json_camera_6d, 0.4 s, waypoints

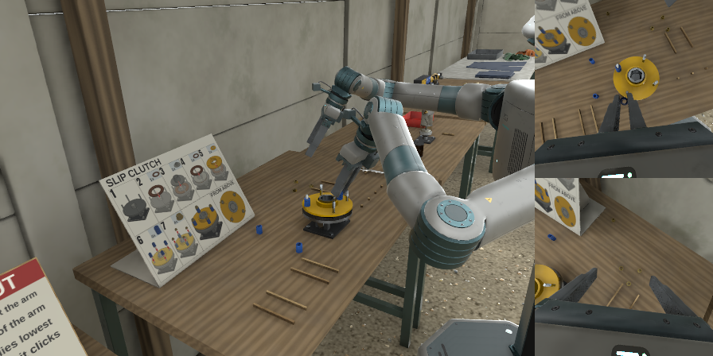R 151 -111 1414, -43 81 41, 13 -39 91, 122. L 196 32 1093, -27 70 66, 73 -30 61, 17. Base. Camera 628, -5 -92 -39
{"right": {"position": [0.151, -0.111, 1.414], "rotation": [-0.893, -0.444, -0.065, 0.128, -0.392, 0.911], "gripper": 0.122}, "left": {"position": [0.196, 0.032, 1.093], "rotation": [-0.629, -0.650, 0.427, 0.730, -0.303, 0.613], "gripper": 0.017}, "base": [0.000, 0.000, 0.000]}

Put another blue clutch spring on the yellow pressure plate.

{"right": {"position": [0.151, -0.111, 1.414], "rotation": [-0.893, -0.445, -0.066, 0.128, -0.392, 0.911], "gripper": 0.122}, "left": {"position": [0.196, 0.039, 1.096], "rotation": [-0.629, -0.650, 0.427, 0.730, -0.304, 0.613], "gripper": 0.000}, "base": [0.000, 0.000, 0.000]}
